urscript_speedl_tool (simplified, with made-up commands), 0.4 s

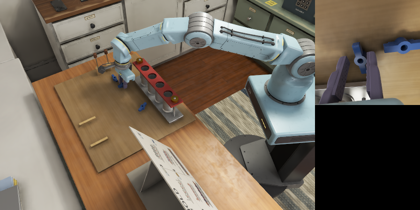R -181 812 829, -15 98 -10, -59 -1 81, 28. Camera 1703, -1 76 65, 100 2 0

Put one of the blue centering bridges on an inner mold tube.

speedl(in_tool([0.000, 0.000, 0.001, 0.00, 0.00, 0.00]), a=5)
rq_move(219)
